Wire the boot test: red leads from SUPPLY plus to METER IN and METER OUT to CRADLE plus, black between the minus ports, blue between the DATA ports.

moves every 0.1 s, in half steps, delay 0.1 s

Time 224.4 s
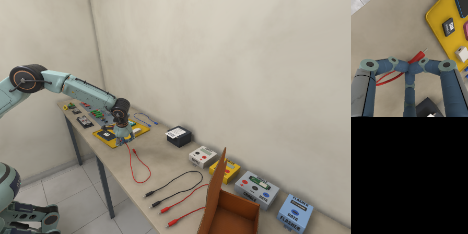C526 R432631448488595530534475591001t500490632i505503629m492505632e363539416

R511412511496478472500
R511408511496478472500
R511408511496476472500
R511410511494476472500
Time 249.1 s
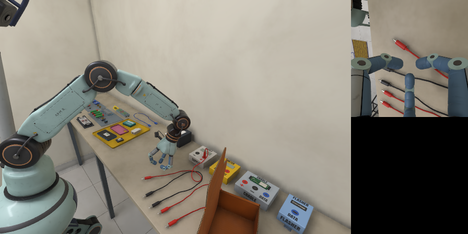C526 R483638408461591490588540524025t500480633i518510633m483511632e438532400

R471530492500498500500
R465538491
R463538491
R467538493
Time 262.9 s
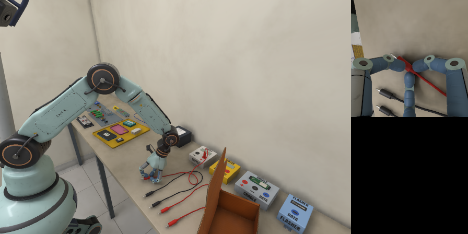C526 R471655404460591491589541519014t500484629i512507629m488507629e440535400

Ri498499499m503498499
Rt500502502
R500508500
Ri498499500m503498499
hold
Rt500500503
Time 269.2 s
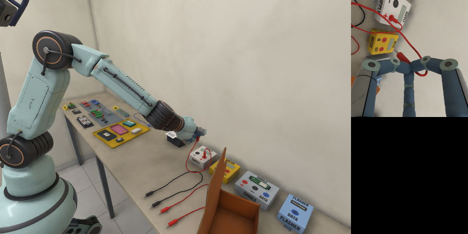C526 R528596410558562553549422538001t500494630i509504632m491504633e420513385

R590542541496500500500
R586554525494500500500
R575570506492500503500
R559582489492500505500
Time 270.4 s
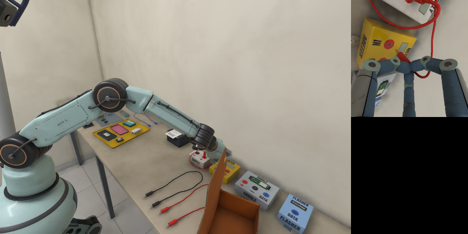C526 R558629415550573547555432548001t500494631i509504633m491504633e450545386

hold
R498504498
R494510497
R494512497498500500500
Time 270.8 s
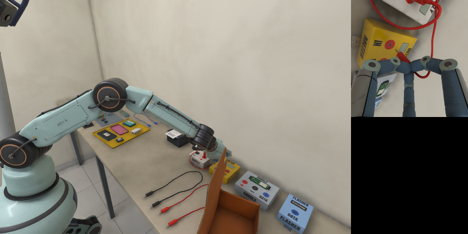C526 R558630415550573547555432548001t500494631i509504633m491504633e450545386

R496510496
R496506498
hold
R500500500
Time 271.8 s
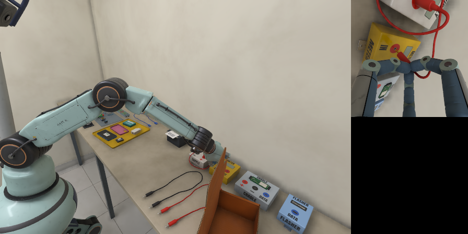C526 R556632414550573546555432549001t500494631i509504633m491504633e450545386

R506508500
R506506500
R502506500
R500506500
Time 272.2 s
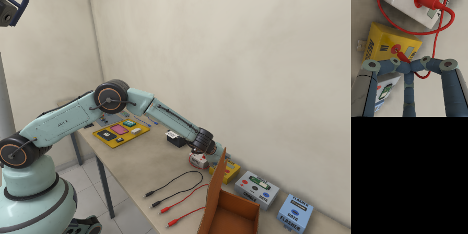C526 R557633414550573546555432549001t500494631i509504633m491504633e451546386

R500506500
R500506500
hold
Rt500503499i492496495m509496494
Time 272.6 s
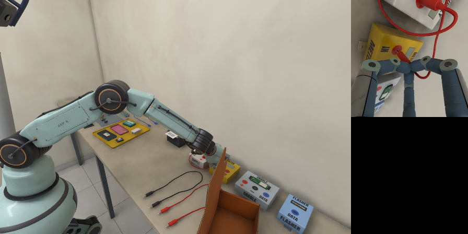C526 R557634414550573546555432549001t500494631i509504633m491504633e451547386

Rt500504498i491495494m509496493
Ri491495493m510495493
R500504500t500504497i490495492m511495492
R500508500t500506496i488493490m513493490
R500514500i487493490
R500516502
R500518502
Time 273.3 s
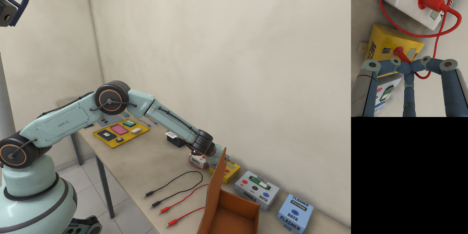C526 R557636414550573546555432549001t500494630i509505633m491504633e451547386

R498520500
R498524500
R500526500
R500528502
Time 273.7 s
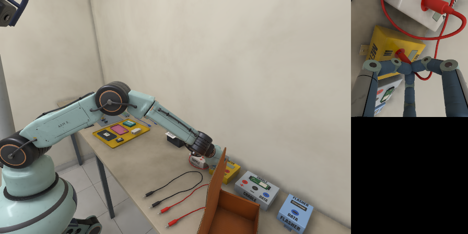C526 R557637414551573546554432548001t500496630i509506633m491506633e452548386

R502528502
hold
R502516500
R502510500
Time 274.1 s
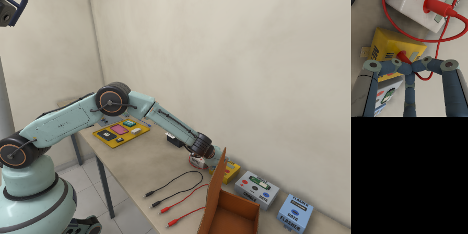C526 R557638414551573546554431549001t500496629i509506633m491506633e452549386

R504504500
R504498502
R502494500
R502494500
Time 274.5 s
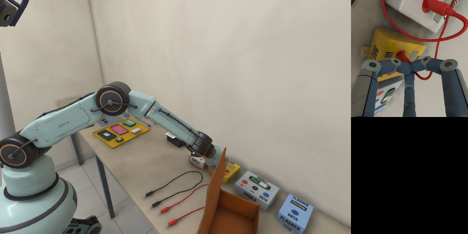C526 R557637414550573546555432549001t500494630i509505633m491504633e452548386

R502494500
hold
hold
hold
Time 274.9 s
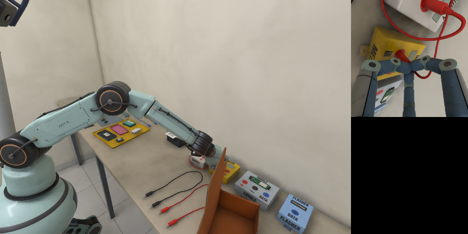C526 R557637415550573546555432549001t500494631i509504634m492504633e451548386

hold
hold
hold
hold
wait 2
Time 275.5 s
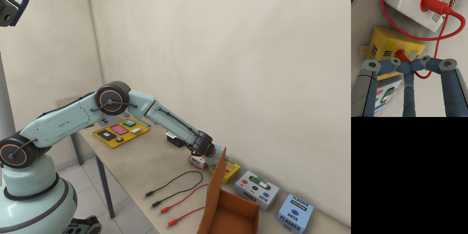C526 R557637414550573546555432549001t500494631i509504634m492504633e451548386

hold
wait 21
Ri487494490m512494490
Rt500500499i493498494m506498494
Rt500493501i501502498m498502498
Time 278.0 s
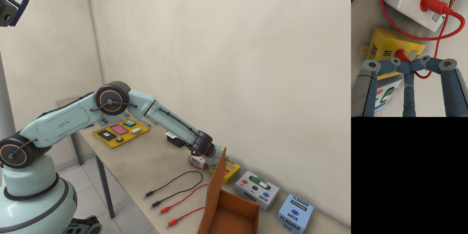C526 R557637414550573546555432549001t500494631i509504634m492504633e451548386

Rt500491502i504504499m495504499
Rt500492502i505505499m494505500
Ri505505500m496503501
Ri502502501
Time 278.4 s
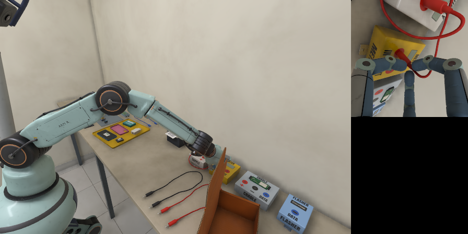C526 R557636414550573546555432549013t500485632i513507632m487507632e451548386

hold
Ri499499500
Ri499499500
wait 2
R491486487496496502500t500495500i504502500m496502500
R480470474495492506500
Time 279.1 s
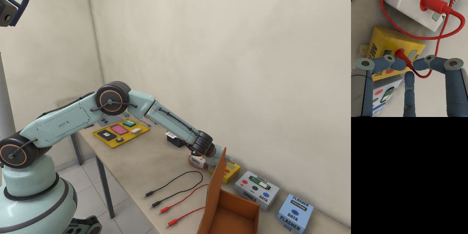C526 R557636414549574546555432549015t500484632i513508633m487508632e451548386

R463460461489486511500i504502500m496502500
R448460454483480515500
R437462471483474513500
R430466498485472509500
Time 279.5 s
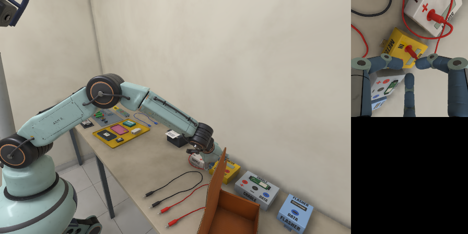C526 R547628406538582544554442562025t500480632i517510633m482510632e448541383

R424470526490472501500
R418474547496472494500
R414476555499474492500
R414478555501476492500
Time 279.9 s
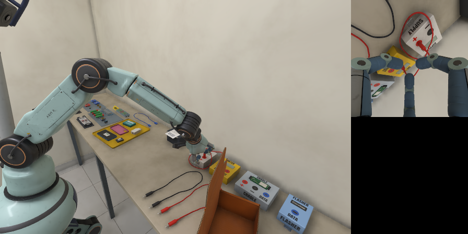C526 R530622412530584545539446575025t500480632i518510633m482510633e438529386

R414478555501476492500
R412476555501476492500
R414476555501476492500
R416476555501478492500
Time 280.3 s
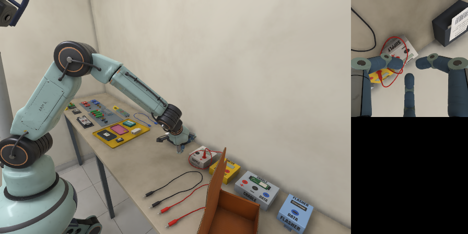C526 R511617425527582551521443580025t500479632i518510633m482510633e426518390

R416476555501478492500
R416478553501478492500
R416478553501478490500
R416476555503478490500
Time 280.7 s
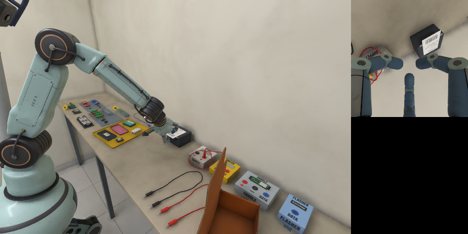C526 R492613437524579556504442581025t500479632i518510633m482510633e413510393

R416478555503478490500
R418478555503478490500
R416478555503478490500
R416478555503478488500
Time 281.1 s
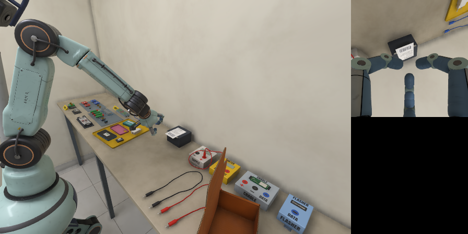C526 R474608450522576561485441579025t500479632i518510633m482510633e399504394

R416478555503478488500
R418478555503478488500
R416478555505476488500
R416478553505476488500
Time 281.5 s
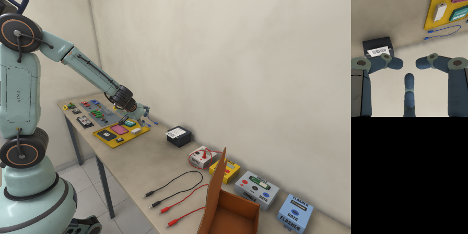C526 R455603462519573566466442574025t500479632i518510633m482510633e388500392

R424480548505478488500
R437482539505480490500
R452486530503484492500
R466490521502490494500
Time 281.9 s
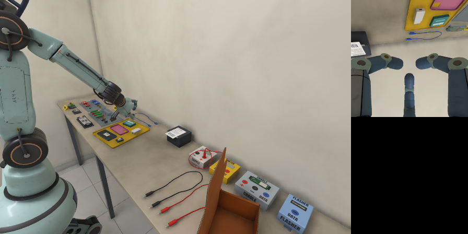C526 R439598472515569571450443566025t500479632i518510633m482510633e380498388

R483496509502494496500
R494500502
R500500500
hold
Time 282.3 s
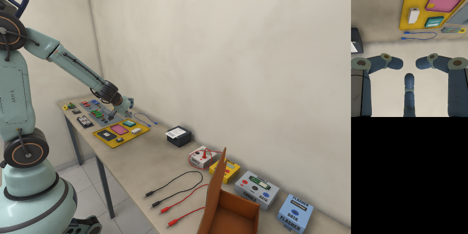C526 R436598474514568572446444563025t500479632i518510633m482510633e379498387

hold
B500499500
B500496500
B501492500
B501489500
B501487500
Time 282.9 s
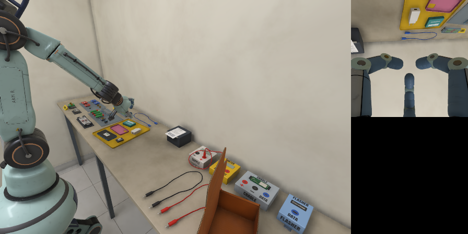C526 R437598473514568572446444563025t500479632i518510633m482510633e380498385

B502484500
B502481500
B502479500
B502476500
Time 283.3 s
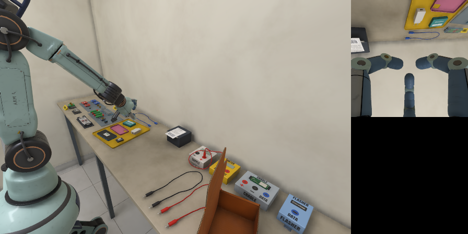C526 R442598468514568572446444563025t500479632i518510633m482510633e385498381

B503474500
B503472500
B503470500
B503468500
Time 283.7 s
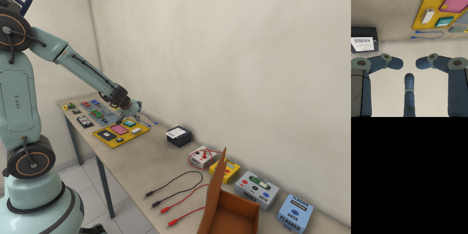C526 R451598461514568572446444563025t500479632i518510633m482510633e393498373

B503466500
B503464500
B504463500
B504462500
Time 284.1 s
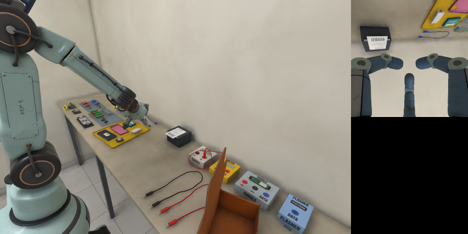C526 R462598451514568572446444563025t500479632i518510633m482510633e404498363

B504462500
B503461500
B503461500
B504461500
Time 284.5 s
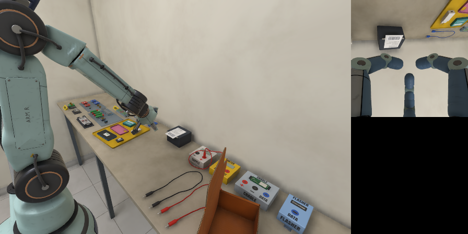C526 R474598439514568572446444563025t500479632i518510633m482510633e417498352

B504461500
B504461499
B504462499
B504463500
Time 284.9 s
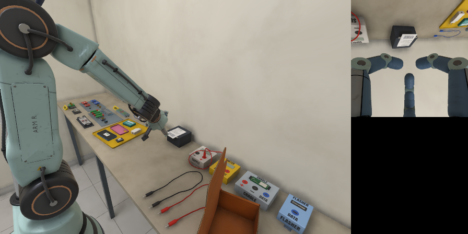C526 R486598429514568572446444563025t500479632i518510633m482510633e430498340

B503464500
B503465500
B503466500
B503468500
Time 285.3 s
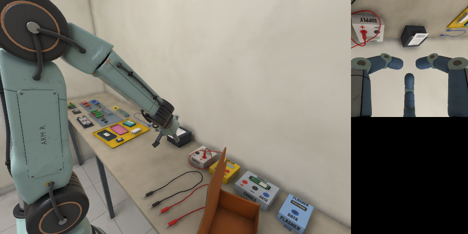C526 R499598417514568572446444563025t500479632i518510633m482510633e442498329

B503470500
B503473500
B503475500
B502477500
